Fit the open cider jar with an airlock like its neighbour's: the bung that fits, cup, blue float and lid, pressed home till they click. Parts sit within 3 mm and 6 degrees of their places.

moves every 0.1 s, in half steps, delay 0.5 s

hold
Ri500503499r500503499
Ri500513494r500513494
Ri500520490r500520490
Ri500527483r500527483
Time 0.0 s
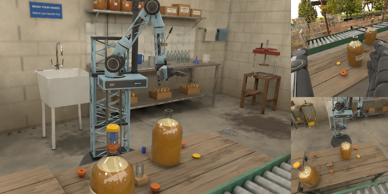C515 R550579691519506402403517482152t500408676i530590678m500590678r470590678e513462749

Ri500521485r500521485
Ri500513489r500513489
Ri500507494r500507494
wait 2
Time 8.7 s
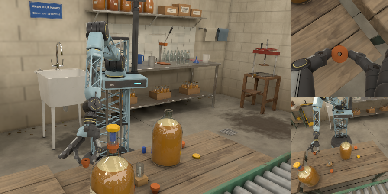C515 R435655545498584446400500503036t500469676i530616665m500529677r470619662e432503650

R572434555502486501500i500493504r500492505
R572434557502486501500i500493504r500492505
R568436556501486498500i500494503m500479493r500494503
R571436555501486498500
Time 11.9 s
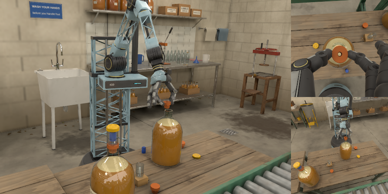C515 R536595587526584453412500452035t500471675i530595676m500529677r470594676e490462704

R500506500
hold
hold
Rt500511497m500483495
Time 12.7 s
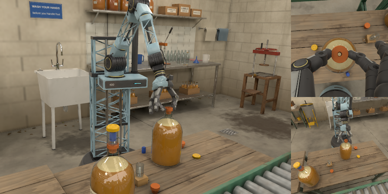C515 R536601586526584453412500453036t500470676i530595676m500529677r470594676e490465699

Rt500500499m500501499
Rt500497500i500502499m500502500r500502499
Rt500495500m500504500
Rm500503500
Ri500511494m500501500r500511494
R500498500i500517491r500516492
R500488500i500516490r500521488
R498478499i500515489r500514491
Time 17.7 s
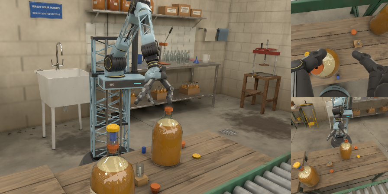C515 R522589563522585452409500460064t500455676i530625657m500543678r470624657e492471691

R468590450500508500500
R470590451498508499500
R469590453498508499500
R469590453498508499500
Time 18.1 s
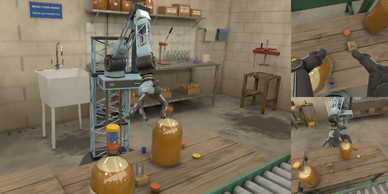C515 R514607550518585451406500465064t500455676i530625657m500543678r470624657e492483676

R471586454500506500500
R473580459500506500500
R479560468498506499500
R487540480
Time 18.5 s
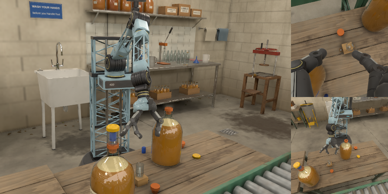C515 R507626539515585450404500471064t500455676i530625657m500543678r470624657e491497663

R493518491
R497506497
hold
hold
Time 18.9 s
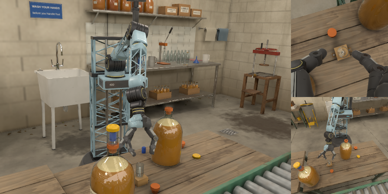C515 R501644530513586450403500475064t500455676i530625657m500543678r470624657e489512653

R500514506t500502500m500498500
R497528512t500505500m500495500
R498538510m500495500
R500540504i500499501m500494499
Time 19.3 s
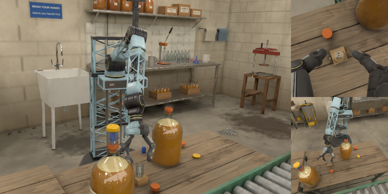C515 R500647528513585449403500476064t500455676i530625657m500543678r470624657e488514651

R499542502t500512498i500496504m500482496r500497503
R500540500t500502500i500501500m500498500r500500499
R500534500t500499500i500501499m500504501r500501499
R500528500
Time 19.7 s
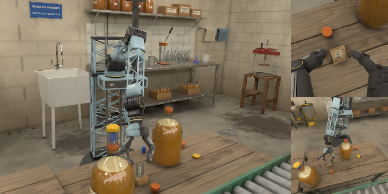C515 R500652529513585449403500476057t500458676i530625657m500539678r470624657e487515650

R500516500
hold
hold
hold
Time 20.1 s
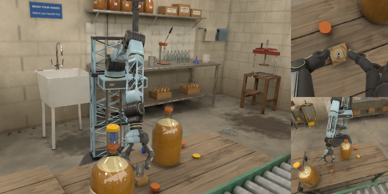C515 R500660529513585449403500476046t500463675i530624658m500533678r470623658e485521647

Rt500503500m500497500
R499500502t500504500m500495500
Rt500504500m500495500
Rt500504500m500495500
Rt500504500m500495500
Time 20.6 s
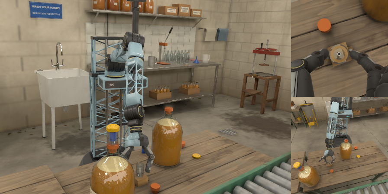C515 R500663529513585449403500476052t500461676i530624657m500536678r470625657e484522646

Rt500504500m500495500
Rt500504500m500495500
Rt500500501m500499500
Rt500505499i500497503m500491497r500497502
Rt500511497i500494505m500483494r500493506
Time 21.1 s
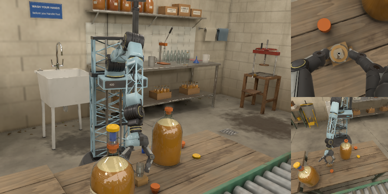C515 R500663530513585449403500476042t500466676i530624657m500530678r470625657e484522646

Rt500515495i500493506m500478492r500493506
Ri500492506m500480493r500492506
Rt500515496i500492506m500479493r500492506
Rt500514496i500492506r500492506
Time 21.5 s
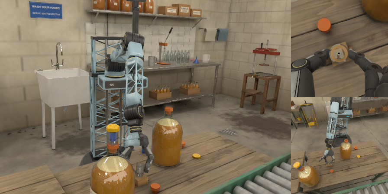C515 R500663530513585449403500476037t500467676i530624657m500528678r470624658e484522646

Ri500492505r500492505
Ri500492505r500492505
Ri500492505r500492505
Ri500492505r500492505
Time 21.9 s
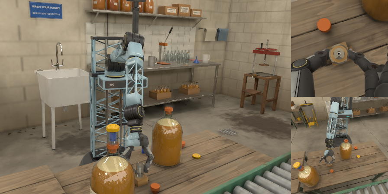C515 R500663530513585449403500476034t500469675i530615665m500526677r470614665e484522646

Ri500492504
hold
R500488500
R500470500i500497501
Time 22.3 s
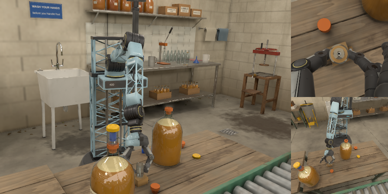C515 R500663530513585449403500476034t500469675i530605671m500526677r470605671e484522646

R500450500
R501440503
R501430513
R502418531502498501500
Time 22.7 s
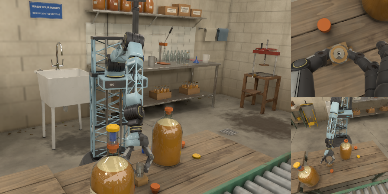C515 R500662530513585449403500476034t500469675i530597675m500526677r470599675e484521646

R503410551502496501500
R503412562500494500500
R505416567500492500500
R504416571502492501500
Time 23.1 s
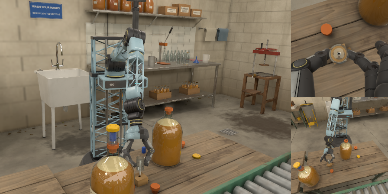C515 R500650531513585449403500476034t500469675i530595676m500526677r470599675e486513651

R507416572502492501500
R506416571502492501500
R504418569502494501500
R506418569502494501500
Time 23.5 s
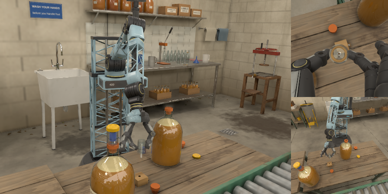C515 R500631543515585449404500472034t500469675i530595676m500526677r470599675e484494662

R508416570502492501500e485434578
R510416571502492501500e484438582
R510418571502492501500e491442585
R520422573502492501500e495448587
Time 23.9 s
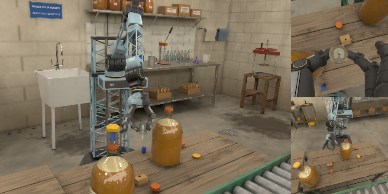C515 R501614557517585450405500467034t500469675i530595676m500526677r470599675e482477677

R524424573502492501500e497452587
R531428573503492499500e497458587
R549440572502492501500e501466578
R568460566502492501500e510478565
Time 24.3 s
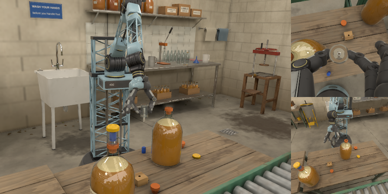C515 R504596573519585451407500462034t500469675i530595676m500526677r470599675e479464695

R582480553500492500500
R587498542500492500500
R573510523
R549518501502498501500e542516493
